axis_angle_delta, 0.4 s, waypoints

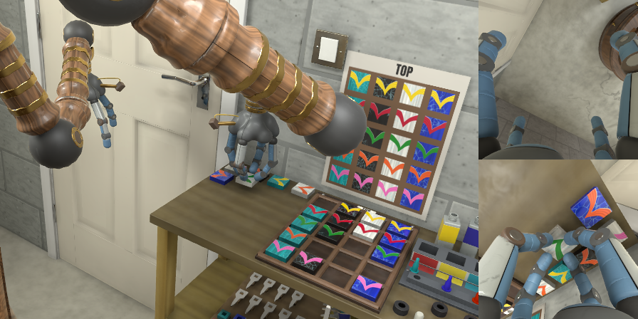R 691 -57 853, 0 0 -100, 99 17 0, 32, tips 0 -25 178, 27 -1 179, 0 26 178, -27 -1 179. L 519 435 854, 0 0 -100, 0 -100 0, 195, tips 0 110 179, 110 0 179, 0 -110 179, -110 0 179. Base. Camera -280 -710 1461, 73 52 -44, 61 -78 10

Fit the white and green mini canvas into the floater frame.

right position: -1.0 -8.7 2.1; rotation: 0.00 0.00 1.00 21.4; gripper: 1.6; thumb: 0.0 0.8 -0.4; index: -1.5 0.1 -0.7; middle: 0.0 -1.3 -0.6; ring: 1.4 0.0 -0.7
left position: 0.0 0.0 0.0; rotation: 0.74 -0.67 -0.01 0.1
base: 0.0 0.0 0.0
